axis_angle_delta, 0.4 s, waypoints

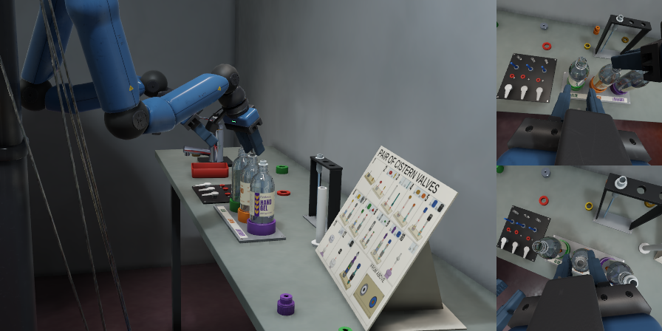R 519 68 1030, 43 25 -87, 50 -87 0, 32. L 422 169 1038, 70 -5 -71, -7 -100 0, 32. Base. Camera 49 -1604 1383, 26 94 -23, 97 -26 2

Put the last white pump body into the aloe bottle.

right position: 3.1 -0.4 3.2; rotation: 0.02 -0.01 -1.00 2.3; gripper: 3.6
left position: -4.1 0.2 -3.2
base: 0.0 0.0 0.0
